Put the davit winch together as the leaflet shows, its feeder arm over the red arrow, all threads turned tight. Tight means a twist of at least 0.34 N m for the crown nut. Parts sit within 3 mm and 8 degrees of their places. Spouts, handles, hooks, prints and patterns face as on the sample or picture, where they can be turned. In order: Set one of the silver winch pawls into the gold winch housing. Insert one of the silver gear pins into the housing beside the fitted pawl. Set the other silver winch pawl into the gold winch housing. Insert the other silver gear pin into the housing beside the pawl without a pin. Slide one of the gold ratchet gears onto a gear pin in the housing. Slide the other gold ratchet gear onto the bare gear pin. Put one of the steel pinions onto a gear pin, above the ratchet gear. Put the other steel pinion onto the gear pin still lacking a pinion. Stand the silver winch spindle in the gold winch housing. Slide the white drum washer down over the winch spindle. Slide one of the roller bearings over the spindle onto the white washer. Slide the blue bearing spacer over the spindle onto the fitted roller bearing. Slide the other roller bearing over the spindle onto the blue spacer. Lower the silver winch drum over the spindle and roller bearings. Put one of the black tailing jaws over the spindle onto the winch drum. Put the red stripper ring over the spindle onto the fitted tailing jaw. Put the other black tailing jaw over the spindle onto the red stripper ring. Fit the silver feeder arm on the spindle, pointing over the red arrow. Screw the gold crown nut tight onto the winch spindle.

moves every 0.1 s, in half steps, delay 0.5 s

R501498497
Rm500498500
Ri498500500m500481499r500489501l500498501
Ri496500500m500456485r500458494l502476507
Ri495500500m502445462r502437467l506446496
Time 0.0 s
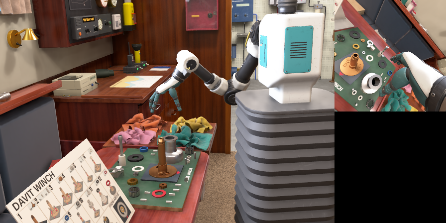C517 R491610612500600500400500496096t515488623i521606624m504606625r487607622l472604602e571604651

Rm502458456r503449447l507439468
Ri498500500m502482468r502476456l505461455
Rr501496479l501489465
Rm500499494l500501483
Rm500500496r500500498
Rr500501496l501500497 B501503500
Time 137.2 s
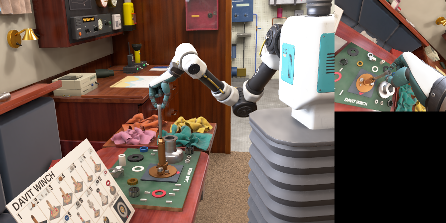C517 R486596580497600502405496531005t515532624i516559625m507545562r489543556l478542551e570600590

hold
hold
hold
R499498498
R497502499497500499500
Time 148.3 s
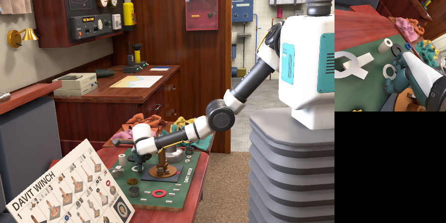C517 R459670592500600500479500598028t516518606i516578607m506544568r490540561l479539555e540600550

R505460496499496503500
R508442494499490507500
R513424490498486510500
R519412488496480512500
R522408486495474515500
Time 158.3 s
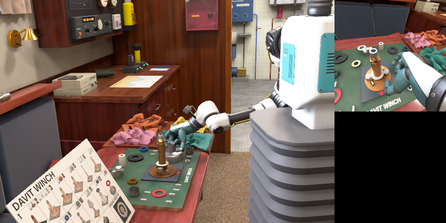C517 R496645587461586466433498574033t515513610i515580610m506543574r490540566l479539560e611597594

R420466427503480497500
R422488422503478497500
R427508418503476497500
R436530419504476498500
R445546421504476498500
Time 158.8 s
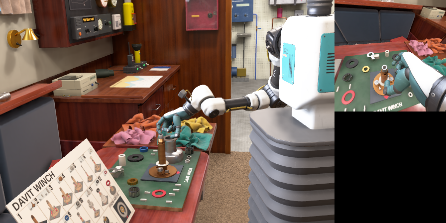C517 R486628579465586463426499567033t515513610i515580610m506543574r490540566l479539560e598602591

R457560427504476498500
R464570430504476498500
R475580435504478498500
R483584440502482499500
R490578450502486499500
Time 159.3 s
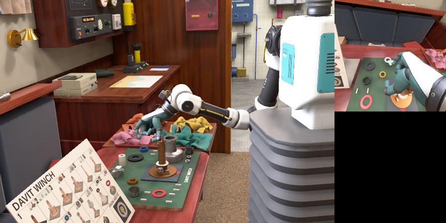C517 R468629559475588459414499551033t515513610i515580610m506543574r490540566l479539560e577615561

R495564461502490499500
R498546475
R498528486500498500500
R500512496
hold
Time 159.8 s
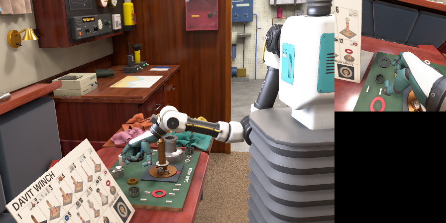C517 R461649543485589458406500534033t515513610i515580610m506543574r490540566l479539560e571616547

hold
hold
hold
hold
hold
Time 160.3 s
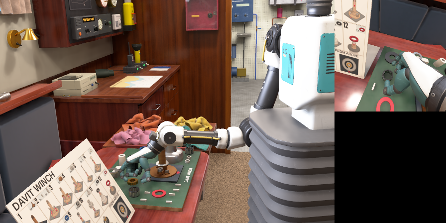C517 R461658539487590458405500530033t515513610i515580610m506543574r490540566l479539560e570616544

R504498498
hold
R502496499
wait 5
Rt500499501i500501502m500500501
Rt501496507i501507509m499501512
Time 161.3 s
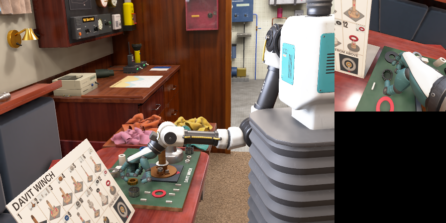C517 R461658539487590458405501531034t515513610i515580610m506543574r490540566l479539560e571616544

Rt501488513i502516514m499515535
Rt500480512i506521511m499537546
Rt498480506i506514505m501557537
Rt501487501i503508500m501544516
Rt500494499i504503499m501528502
Rm501512500
Rt499499500i502501500m500507500
R501498497t499514501i500487501m500488500
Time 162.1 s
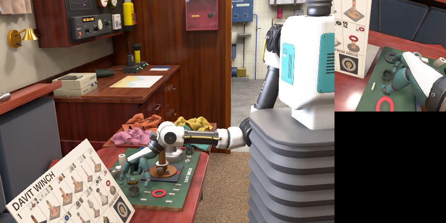C517 R461658539487590458405501531081t516494624i520603625m505577623r490540566l479539560e571616544

R501500497t499517502i500483502m500488500
R501502497t500515501m500489500
R499502498t500511500i500490500m500488500
Ri500498500m500495500
R499500498t500503500
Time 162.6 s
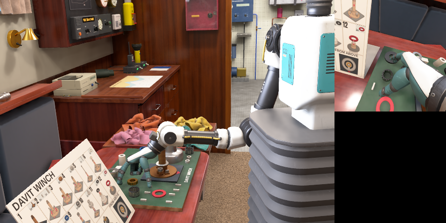C517 R461658539487590458405501531088t515495624i523598626m506599626r490540566l479539560e571616544

R502502499t500506500i500498500m500497500
R502502499t501521497i499489499m500488498r500500498l500500498
R502502499t500500499i500497500m500496500r500500501l500499500
R499502498t500494500r500500501l500500501
R499504498i501503500r500500501l500500501
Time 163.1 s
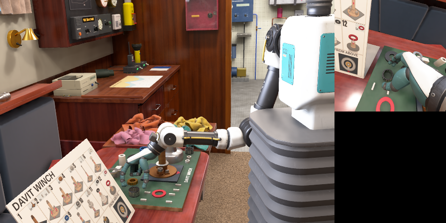C517 R461659539487590458405501531063t515509625i524587626m506588626r490540566l479539560e570616544

R501508497
R501512497
R501516497
R501514497
R502508499
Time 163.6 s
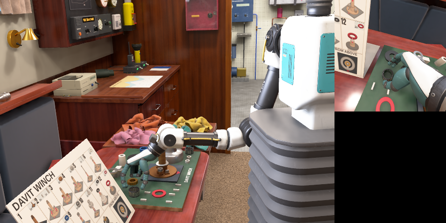C517 R460661539487590458405500530058t515511624i524583626m506584625r490540566l479539560e570615544

R502500499503500501500
hold
hold
Rt500505500i500496500m500496500
Rt500514500i500488500m500488500
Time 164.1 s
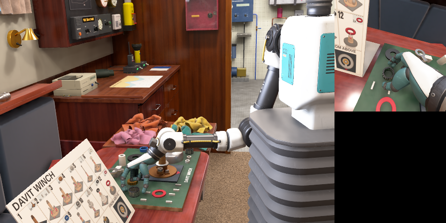C517 R460664539487590458405501530058t515510624i524583625m506584625r490540566l478539560e570615544

Ri500488500m500488500
Rt500511500i500488500m500488500
Rt500501499i499499499m500499499
Rt501507498i499497499m500498498r500500498l500500498
Rt501515496i499495498m500496497r500500497l501500497
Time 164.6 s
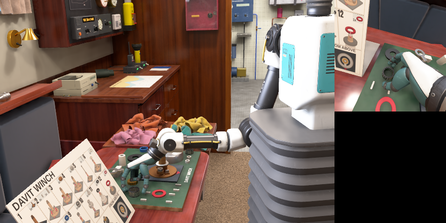C517 R460664539487590459405500530043t515518624i524576626m506576626r490540566l478539560e570615543

Rt501516497i499493499m500494498r500500497
Rt501515497i499491499m500493499r500500497l501501497
Rt501513498r500500497
Rt501509499i500493499m500495499r500500497l501500498
Rr500500497l500500498
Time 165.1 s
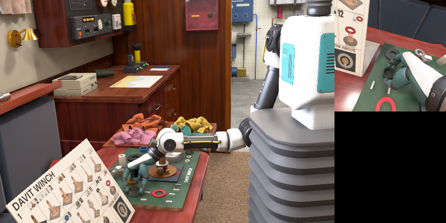C517 R460664539487590459405500530035t515522624i524572625m506572624r490540564l478539558e570615543

Rt501511498l500500498
Ri499495499r500501497l500500498
R501494497
R501486497l500501498
R503474501500502500500
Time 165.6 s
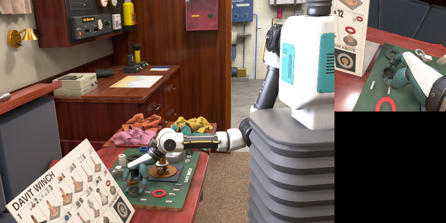C517 R460664539487590459405500530034t515522624i524571626m506571625r490540560l479540554e570615543

R505460507r499501499
R511446515500504500500
R520430526500508500500
R527420539500512500500t501512498i499494499r500502499l500501499
R533414547500514500500t501514497i499493499m500495499
R536412554500516500500t501516496i499492498m500494498
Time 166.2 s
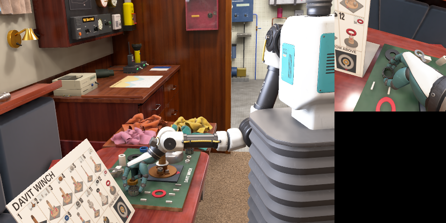C517 R461661539486590459405500531034t515522624i524571626m506571625r490541557l478541551e571616544

R540416559500518500500
R543420562500520500500i499491498m500493498
R544424564500520500500
R546428568500520500500
R547432571500518500500
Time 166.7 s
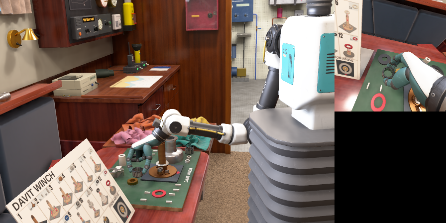C517 R466643548482590460408500540034t515522624i524571626m506571625r490543556l478542551e577616552

R547440571500516500500
R543456567500512500500
R537474556500508500500
R527492539
R515508520499502498500i499492498m499494498
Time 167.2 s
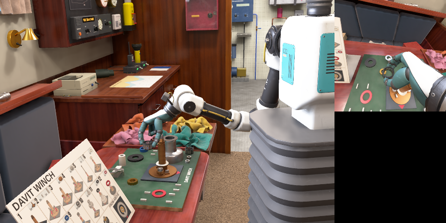C517 R477625565475590464416499555034t515523624i524571625m506571625r490543556l478542550e585611576

R505524507t501510498i499494499m500496499
R500532500
R498532496m500496499
R499524498
hold
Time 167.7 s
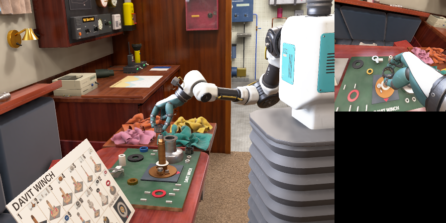C517 R486618579473590466421499561034t515523624i524571625m506571625r490543556l478542550e595590604

hold
hold
hold
hold
R498498496
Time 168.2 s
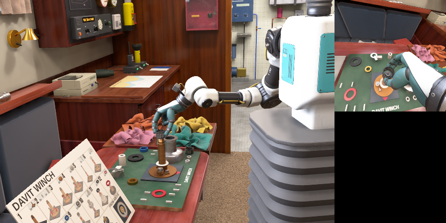C517 R486625580473590465421500562034t515522624i523572625m506571625r490543556l478542550e597596599

R498498494
hold
hold
hold
hold
hold
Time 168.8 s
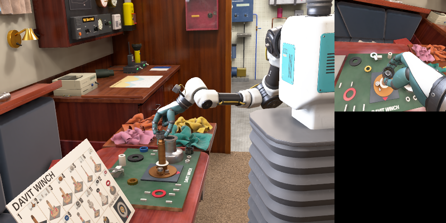C517 R486625580473590465421500562034t515522624i523572625m506571625r490543556l478542550e597596599

hold
R499500498503500501500
R499504498
R499510498
R499512498
R499512498
R499512498
R499512498
R499512498
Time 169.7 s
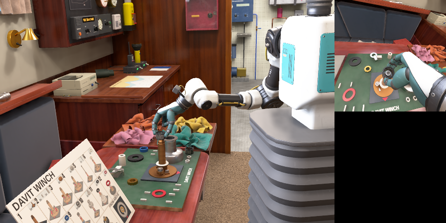C517 R486626580473590466421499562034t515522624i523572625m506571625r490543556l478542550e597598597

R499514498
R501518497
R501530497
R499540498
R498544496
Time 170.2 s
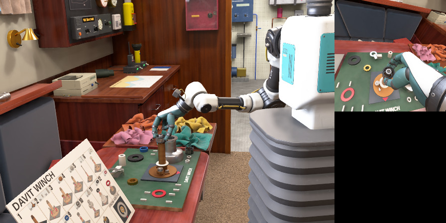C517 R486630580473590466421499562034t515522624i523572625m506571625r490543556l478542550e598600594

R499546498
R499548498t499511498i500494499
R499546498
R499542498
R499536498
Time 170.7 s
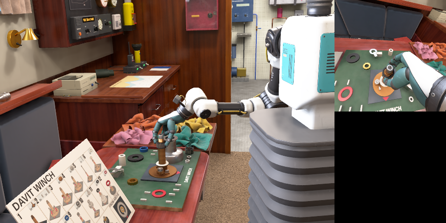C517 R486637580473590466421499562034t515522624i523572625m506571625r490543556l478542550e599604588

R499526498
R499514498
R499506498
hold
Rt502511498
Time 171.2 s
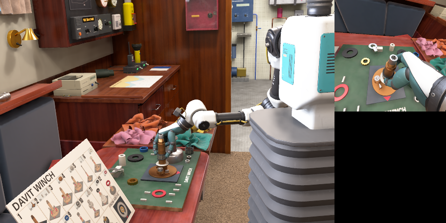C517 R486650580473590466421499562034t514522624i524571625m506571625r490543556l478542550e600608581

hold
hold
R499498498500498500500t500506499i500497499m500498499
Rt499500500i500499500m500500501
R499498498500498500500t499498500i500502500m500502500
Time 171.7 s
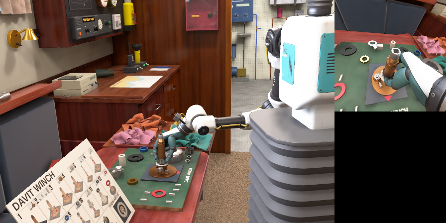C517 R486652580473590466421499562034t514522624i524571625m506571625r490543556l478542550e600609580

Rt499496500i500504500m500504500
Rt500493500i500508500m500508500r500499502l500499501
Rr500496504l501498505
R503490503t501496500m500504500r500499505l500499504
R508480508502502499500i499501500r500499503l501498504
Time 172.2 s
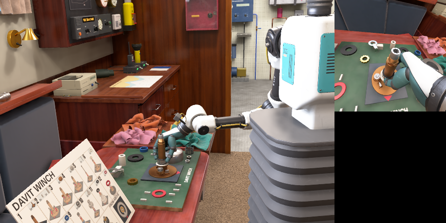C517 R486652580473590466421499561036t514521624i524572626m506572626r490543556l478542550e600609580

R513466516502504499500r500501504l501499504
R521456524l501499504
R522450528r500501503
R522450528r500500502
R514462522l500500501
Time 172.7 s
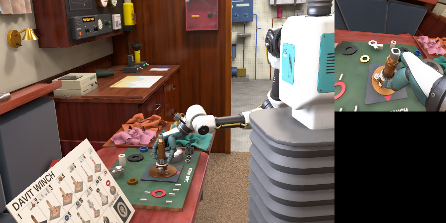C517 R487651581473590466421499561051t514514624i524580626m506580625r490541561l478540555e600608582

R505476517r500499501
R491490525500502500500r500499501
R476496540500504500500
R459504558500508500500
R445510571500510500500
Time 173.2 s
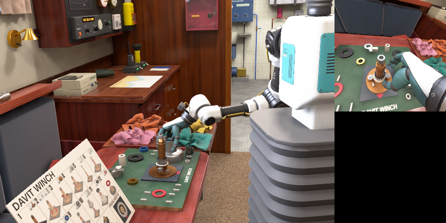C517 R491641587473590467422499562051t515514624i523580626m506580625r490541564l479539559e605594599

R438518576502514499500
R438524580502516499500
R443530580502520499500
R448532583502522499500
R454534582502522499500
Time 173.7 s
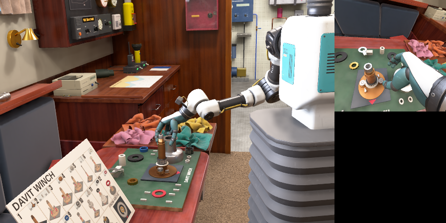C517 R485641599471590468424499565051t515514624i523580626m506580625r490540566l479539559e598591603

R457536585502522499500
R463540583501520497500
R470538578504516498500
R478532566504512498500
R484526550502510499500
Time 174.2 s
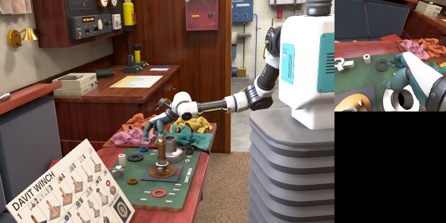C517 R472648619468591472435500576051t515514624i523580626m506580625r490540566l479539559e581598596

R492518527
R500514511
hold
R502500499
hold
